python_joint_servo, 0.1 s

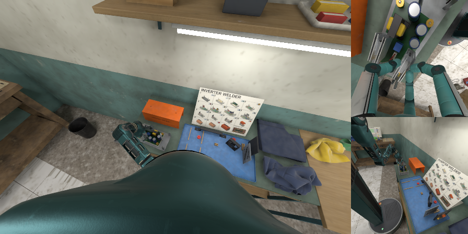R joints -57 15 93 -40 -88 -117, 370 305 95, 6 0 -100, -98 20 -6, 17, tips 0 -30 153, 9 5 146, -9 5 147. Torso joints 782. Base. Camera 98 14 843, 53 10 -84, 19 -98 0
arm.servo_j([-0.995, 0.253, 1.624, -0.689, -1.540, -2.046])
arm.gripper.move(0.017)
arm.move_thumb(0.000, -0.030, 0.153)
arm.move_index(0.009, 0.005, 0.146)
arm.move_middle(-0.009, 0.005, 0.147)
torso.move(0.782)
base.move(0.000, 0.000, 0.000)

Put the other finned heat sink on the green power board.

arm.servo_j([-0.996, 0.250, 1.609, -0.690, -1.526, -2.033])
arm.gripper.move(0.002)
arm.move_thumb(0.000, -0.006, 0.143)
arm.move_index(0.002, 0.001, 0.141)
arm.move_middle(0.000, 0.000, 0.141)
